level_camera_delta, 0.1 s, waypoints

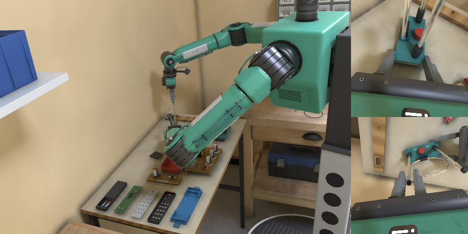R -88 690 1594, 0 100 1, -1 1 -100, 17. L -93 867 1489, -6 57 82, 100 0 7, 58. Base. Camera 887, -5 45 89, 99 11 0

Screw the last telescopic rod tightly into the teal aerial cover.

R500500501500499500500 L500501500500501499494 B500500500
